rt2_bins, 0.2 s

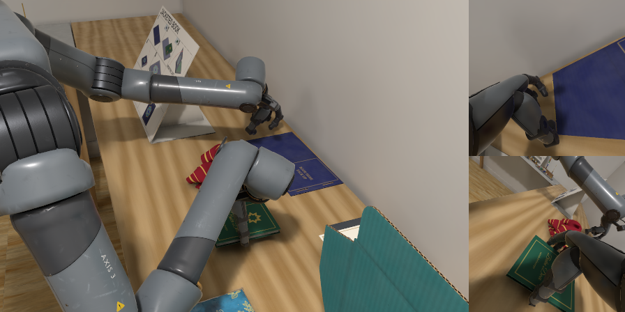R 425 -113 813, -1 5 -100, 21 98 5, 96, tips 16 -12 122, 29 109 121, 6 109 124, -18 109 120. L 707 185 805, -15 18 -97, -96 -28 10, 33, tips 17 -13 110, 27 -81 111, 6 -44 75, -13 -41 67. Base. Camera 18 -730 1448, 46 70 -54, 84 -54 1

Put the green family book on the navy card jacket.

0 159 124 129 128 128 128 18 128 128 128 128 128 128 128 128 128 128 128 128 128 128 128 128 128 128 168 128 128 128 128 128 128 128 128 128 128 128 128 128 128 128
